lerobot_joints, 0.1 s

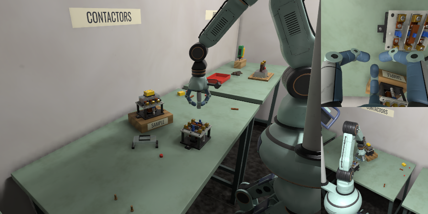R joints -15 11 125 -4 40 -41, 347 95 126, -3 -2 -100, 51 86 -3, 21, tips 0 -19 132, 16 9 133, -16 9 133. Torso joints 286. Base. Camera -19 895 512, 54 -74 -41, -81 -58 -3
{"j1.pos": -15.3, "j2.pos": 10.7, "j3.pos": 124.7, "j4.pos": -3.7, "j5.pos": 39.9, "j6.pos": -41.2, "grip.pos": 15, "thumb_x.pos": 0.0, "thumb_y.pos": -18.6, "thumb_z.pos": 132.5, "index_x.pos": 15.9, "index_y.pos": 8.9, "index_z.pos": 132.9, "middle_x.pos": -15.9, "middle_y.pos": 9.2, "middle_z.pos": 132.7, "t1.pos": 285.8, "forward.pos": 0.0, "left.pos": 0.0, "turn_left.pos": 0.0}

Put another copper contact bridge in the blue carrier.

{"j1.pos": -15.4, "j2.pos": 10.7, "j3.pos": 124.8, "j4.pos": -3.7, "j5.pos": 39.9, "j6.pos": -41.1, "grip.pos": 15, "thumb_x.pos": 0.0, "thumb_y.pos": -18.5, "thumb_z.pos": 132.5, "index_x.pos": 16.3, "index_y.pos": 9.2, "index_z.pos": 133.1, "middle_x.pos": -15.7, "middle_y.pos": 8.9, "middle_z.pos": 132.3, "t1.pos": 285.8, "forward.pos": 7.4, "left.pos": -28.8, "turn_left.pos": 0.0}
